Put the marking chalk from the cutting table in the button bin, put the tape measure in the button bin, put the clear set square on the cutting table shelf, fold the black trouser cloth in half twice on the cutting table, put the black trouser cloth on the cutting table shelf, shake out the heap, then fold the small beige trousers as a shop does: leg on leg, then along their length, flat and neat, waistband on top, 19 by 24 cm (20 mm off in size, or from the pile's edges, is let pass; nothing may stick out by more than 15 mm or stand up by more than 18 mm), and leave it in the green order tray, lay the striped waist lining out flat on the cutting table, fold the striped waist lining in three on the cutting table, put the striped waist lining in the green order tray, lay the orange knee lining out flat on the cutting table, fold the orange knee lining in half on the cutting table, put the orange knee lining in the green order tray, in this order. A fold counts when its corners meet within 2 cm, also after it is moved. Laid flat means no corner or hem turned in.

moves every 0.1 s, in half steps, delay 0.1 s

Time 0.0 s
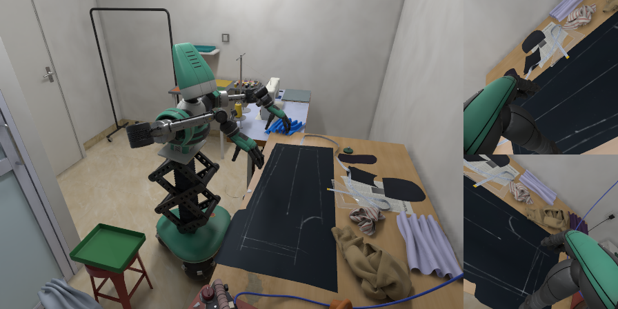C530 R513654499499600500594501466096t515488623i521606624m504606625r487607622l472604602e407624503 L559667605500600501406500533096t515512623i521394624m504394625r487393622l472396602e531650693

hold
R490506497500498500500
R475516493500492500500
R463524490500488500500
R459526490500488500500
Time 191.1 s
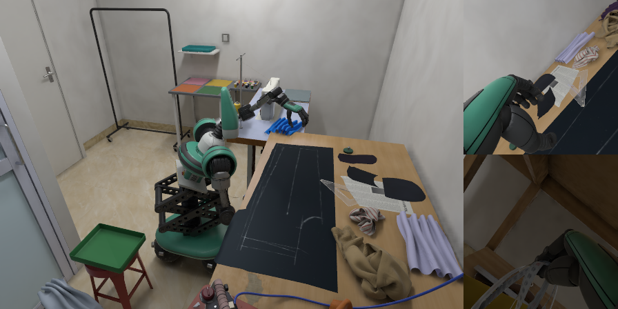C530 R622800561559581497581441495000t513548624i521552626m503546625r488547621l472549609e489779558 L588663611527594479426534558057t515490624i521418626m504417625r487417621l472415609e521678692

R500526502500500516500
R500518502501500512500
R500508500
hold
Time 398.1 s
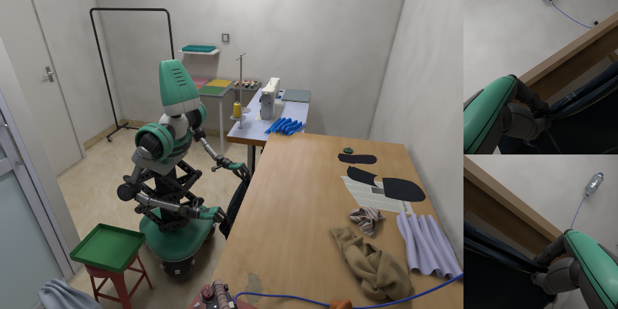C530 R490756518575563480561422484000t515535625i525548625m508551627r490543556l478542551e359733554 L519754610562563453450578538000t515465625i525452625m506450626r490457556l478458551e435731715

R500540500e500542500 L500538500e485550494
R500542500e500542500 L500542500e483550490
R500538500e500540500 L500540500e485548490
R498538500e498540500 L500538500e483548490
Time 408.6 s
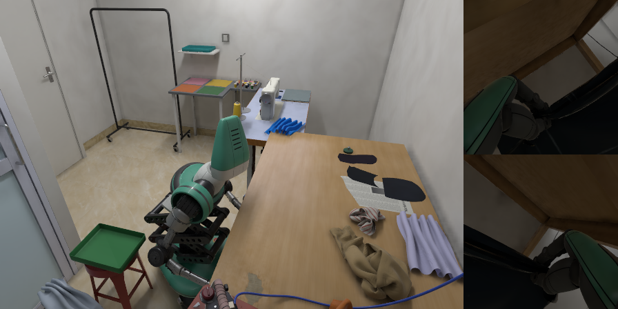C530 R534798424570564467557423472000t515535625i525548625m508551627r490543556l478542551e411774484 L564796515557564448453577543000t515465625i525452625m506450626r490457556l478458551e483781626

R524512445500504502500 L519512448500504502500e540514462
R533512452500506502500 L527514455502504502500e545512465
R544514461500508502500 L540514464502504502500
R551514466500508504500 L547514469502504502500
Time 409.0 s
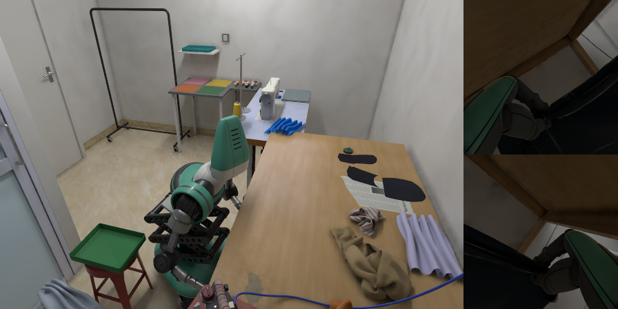C530 R540801413568564465557423470000t515535625i525548625m508551627r490543556l478542551e419775476 L569799504555565447454576545000t515465625i525452625m506450626r490457556l478458551e492784617

R551514468502506504500 L551514470502504502500
R551514468502506502500 L551514470502504502500
R553514470502506502500 L551514470502504502500
R553514470500508504500 L551514470502504504500
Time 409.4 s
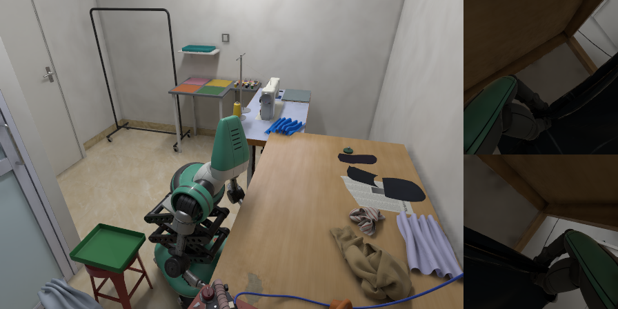C530 R551804405565566463557425466000t515535625i525548625m508551627r490543556l478542551e432779473 L580803497552566446454575548000t515465625i525452625m506450626r490457556l478458551e502785611

R549514471500508504500 L549514473
R540510476 L542512477502502502500
R530506483500504502500 L531508485
R515502490 L515504492
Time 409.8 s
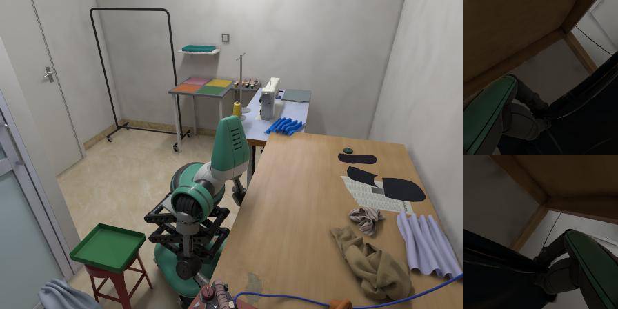C530 R561807400562568460557426464000t515535625i525548625m508551627r490543556l478542551e445780471 L590806491550568446454573550000t515465625i525452625m506450626r490457556l478458551e511784603

hold
hold
L500498502
hold
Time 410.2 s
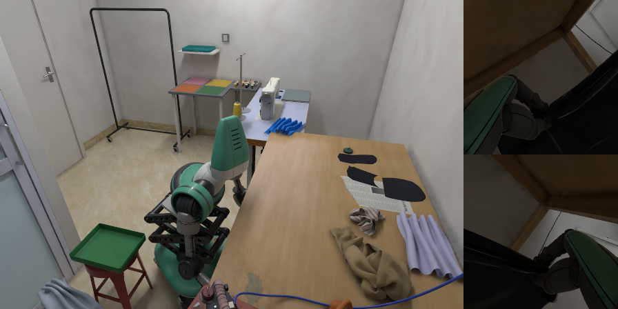C530 R562808399561568460557427463000t515535625i525548625m508551627r490543556l478542551e448780471 L591806491550568446454573550000t515465625i525452625m506450626r490457556l478458551e513784601

hold
R500498500
hold
hold
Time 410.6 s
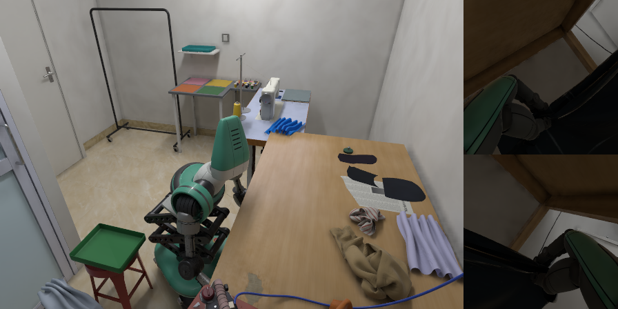C530 R562808399561568460557427463000t515535625i525548625m508551627r490543556l478542551e448780471 L591806491550568446454573550000t515465625i525452625m506450626r490457556l478458551e513784601

hold
L498498502
hold
hold
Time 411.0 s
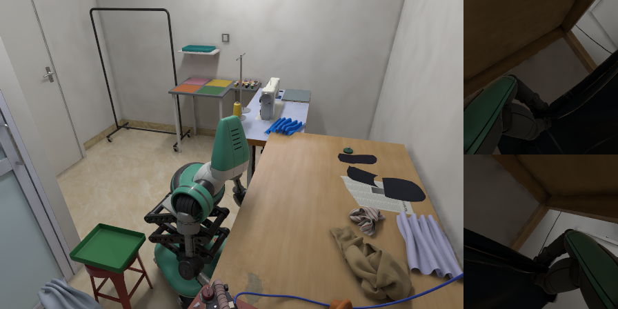C530 R562808399561568460557427463000t515535625i525548625m508551627r490543556l478542551e448780471 L591806491550568446454573550000t515465625i525452625m506450626r490457556l478458551e513784602

hold
hold
hold
hold
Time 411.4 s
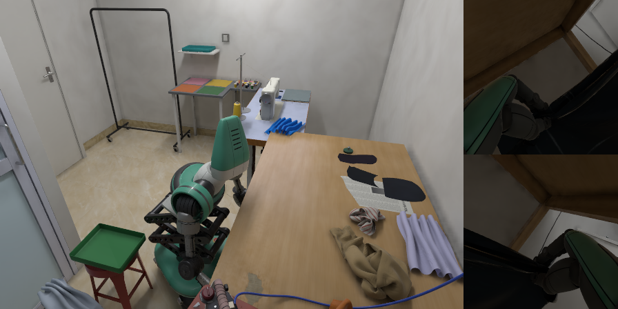C530 R562808399561568460557427463000t515535625i525548625m508551627r490543556l478542551e448780471 L591806491550568446454573550000t515465625i525452625m506450626r490457556l478458551e512784602

hold
hold
hold
hold
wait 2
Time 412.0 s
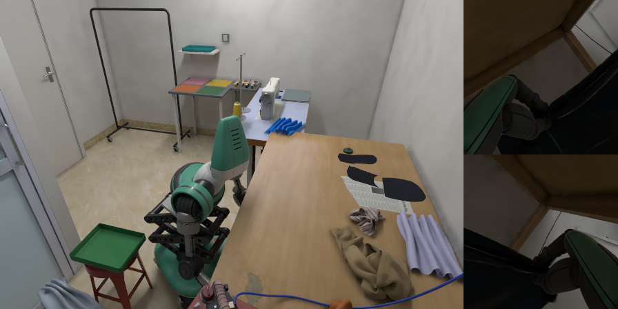C530 R562808399561568460557427463000t515535625i525548625m508551627r490543556l478542551e448780471 L591806491550568446454573550000t515465625i525452625m506450626r490457556l478458551e512784602

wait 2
R508498497 L510500497
R519500494 L519500494
R533500490 L531500491
R539500488 L539500490
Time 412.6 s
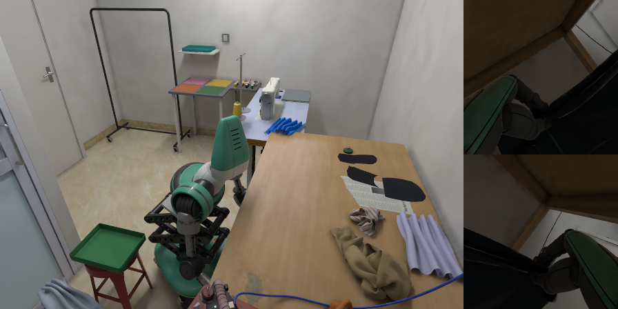C530 R564808398561568460557427463000t515535625i525548625m508551627r490543556l478542551e450779470 L593806490550568446454573550000t515465625i525452625m506450626r490457556l478458551e514783600

R543498485500502500500 L545498487
R545500485 L543500485
R545498485 L543500485
R543498485 L545500485
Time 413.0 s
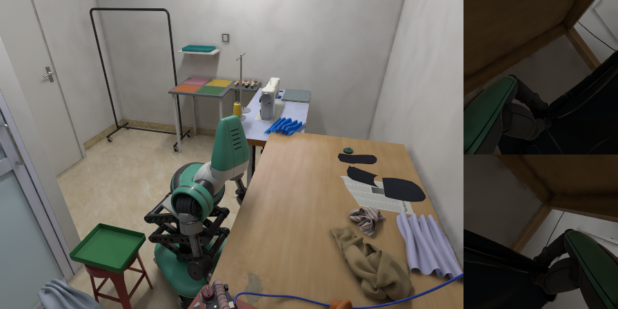C530 R573808395561568459557427463000t515535625i525548625m508551627r490543556l478542551e461777468 L602806487550568446454573550000t515465625i525452625m506450626r490457556l478458551e518781594

R543498485 L545498487
R543500485500502500500 L541500488
R535500488 L533500490
R525498493 L523498492
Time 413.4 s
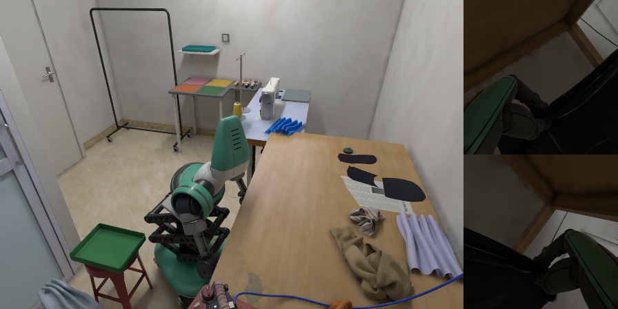C530 R581808392561568459557427463000t515535625i525548625m508551627r490543556l478542551e472773466 L610807484550568446454573550000t515465625i525452625m506450626r490457556l478458551e522778586

R512498497 L512498497
L504498500
hold
R500496500
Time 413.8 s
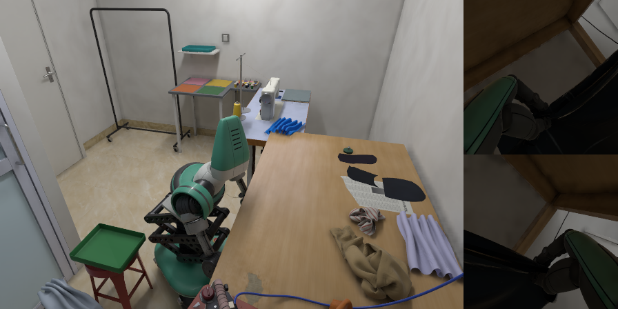C530 R586808391561568459557427462000t515535625i525548625m508551627r490543556l478542551e477770466 L614807483550568446453573550000t515465625i525452625m506450626r490457556l478458551e523777582

hold
hold
hold
R500496500
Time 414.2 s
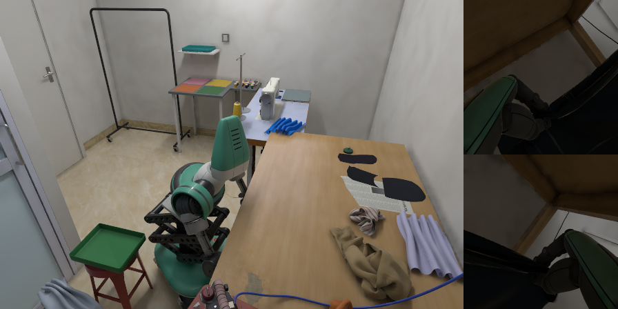C530 R586808391561568459557427462000t515535625i525548625m508551627r490543556l478542551e477770466 L614807483550568446453573550000t515465625i525452625m506450626r490457556l478458551e523777582

hold
hold
hold
hold
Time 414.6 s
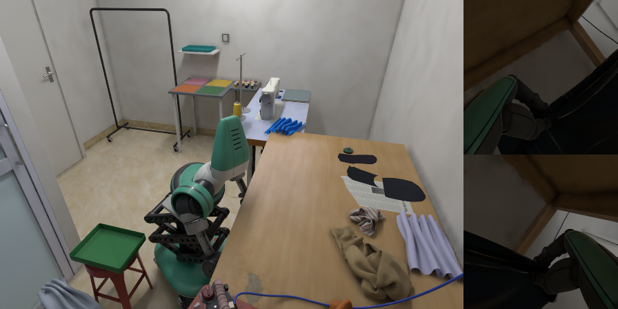C530 R586808391561568459557427462000t515535625i525548625m508551627r490543556l478542551e477770466 L614807483550568446453573550000t515465625i525452625m506450626r490457556l478458551e523777582

hold
hold
hold
hold
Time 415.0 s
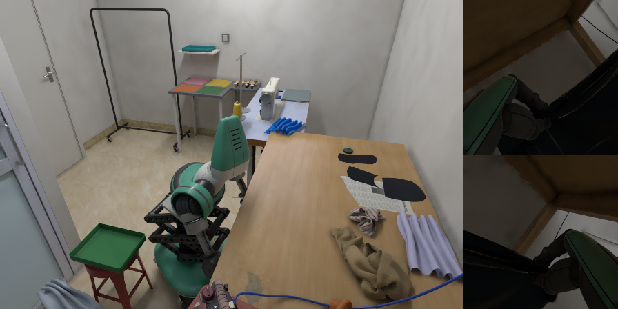C530 R586808391561568459557427462000t515535625i525548625m508551627r490543556l478542551e477770466 L614807483550568446453573550000t515465625i525452625m506450626r490457556l478458551e523777582

hold
hold
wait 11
L500498500500502500500
hold
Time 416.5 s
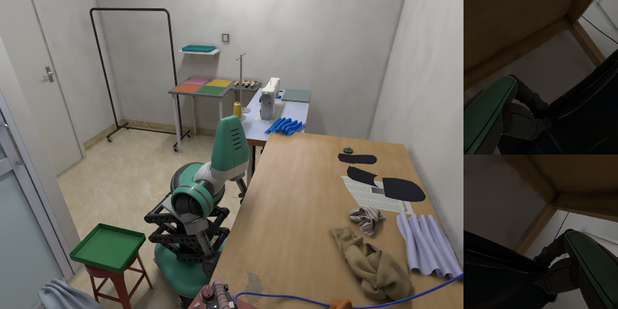C530 R586808391561568459557427462000t515535625i525548625m508551627r490543556l478542551e477770466 L614807483550568446453573550000t515465625i525452625m506450626r490457556l478458551e523777582

hold
R494506501 L494506503e487502493
R490514503502500500500 L490514503502500502500e476506482
R486526505502500502500 L486526503e465508476
